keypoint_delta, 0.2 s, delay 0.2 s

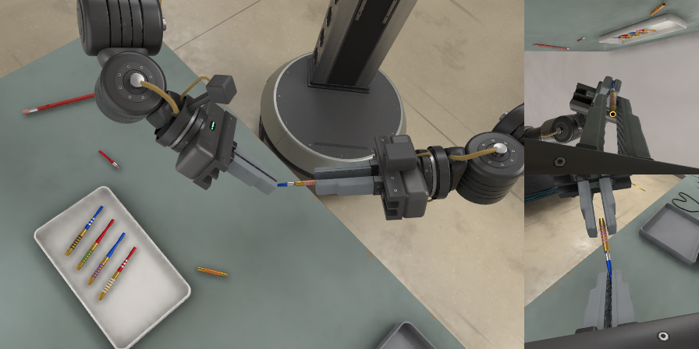R 64 508 225, 82 47 -31, -9 -44 -89, 3. L 141 495 225, -97 25 -2, -6 -32 -94, 13. Camera 636, 10 90 42, 99 -11 0

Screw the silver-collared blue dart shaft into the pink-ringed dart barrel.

R502513520496477457495474470 L501500499506528505492471496
